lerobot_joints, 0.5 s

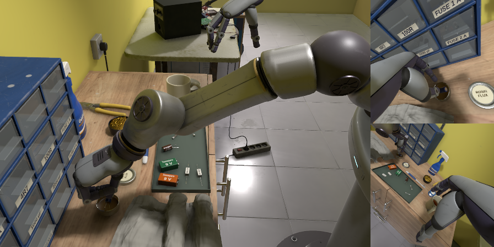R joints -36 25 102 -37 32 31, 517 0 239, 0 0 -100, 88 47 0, 106, tips 16 -12 136, 28 115 137, 5 116 138, -18 116 134. L joints 14 47 77 -70 24 73, 705 458 50, 8 -6 -100, -83 -56 -3, 0, tips 17 -35 136, 24 -65 138, 6 -36 98, -11 -30 88. Camera 394 842 565, 25 -78 -58, -95 -30 0
{"right_j1.pos": -35.9, "right_j2.pos": 24.9, "right_j3.pos": 102.4, "right_j4.pos": -37.4, "right_j5.pos": 31.6, "right_j6.pos": 30.7, "right_grip.pos": 100, "right_thumb_x.pos": 16.4, "right_thumb_y.pos": -12.2, "right_thumb_z.pos": 135.7, "right_index_x.pos": 28.4, "right_index_y.pos": 114.7, "right_index_z.pos": 137.3, "right_middle_x.pos": 5.5, "right_middle_y.pos": 115.7, "right_middle_z.pos": 137.9, "right_ring_x.pos": -17.6, "right_ring_y.pos": 115.8, "right_ring_z.pos": 133.9, "left_j1.pos": 14.4, "left_j2.pos": 47.4, "left_j3.pos": 76.7, "left_j4.pos": -69.8, "left_j5.pos": 23.9, "left_j6.pos": 72.8, "left_grip.pos": 0, "left_thumb_x.pos": 16.6, "left_thumb_y.pos": -35.1, "left_thumb_z.pos": 136.3, "left_index_x.pos": 23.7, "left_index_y.pos": -65.4, "left_index_z.pos": 137.8, "left_middle_x.pos": 5.5, "left_middle_y.pos": -36.1, "left_middle_z.pos": 98.5, "left_ring_x.pos": -10.9, "left_ring_y.pos": -30.3, "left_ring_z.pos": 88.0}

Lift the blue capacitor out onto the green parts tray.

{"right_j1.pos": -35.9, "right_j2.pos": 24.9, "right_j3.pos": 102.4, "right_j4.pos": -37.4, "right_j5.pos": 31.6, "right_j6.pos": 30.7, "right_grip.pos": 100, "right_thumb_x.pos": 16.4, "right_thumb_y.pos": -12.1, "right_thumb_z.pos": 135.7, "right_index_x.pos": 28.4, "right_index_y.pos": 114.7, "right_index_z.pos": 137.3, "right_middle_x.pos": 5.5, "right_middle_y.pos": 115.7, "right_middle_z.pos": 137.9, "right_ring_x.pos": -17.6, "right_ring_y.pos": 115.8, "right_ring_z.pos": 133.9, "left_j1.pos": 16.1, "left_j2.pos": 47.1, "left_j3.pos": 80.4, "left_j4.pos": -72.7, "left_j5.pos": 17.7, "left_j6.pos": 71.0, "left_grip.pos": 0, "left_thumb_x.pos": 16.7, "left_thumb_y.pos": -36.0, "left_thumb_z.pos": 136.7, "left_index_x.pos": 23.7, "left_index_y.pos": -66.2, "left_index_z.pos": 138.0, "left_middle_x.pos": 5.5, "left_middle_y.pos": -36.4, "left_middle_z.pos": 99.1, "left_ring_x.pos": -10.9, "left_ring_y.pos": -30.4, "left_ring_z.pos": 88.4}
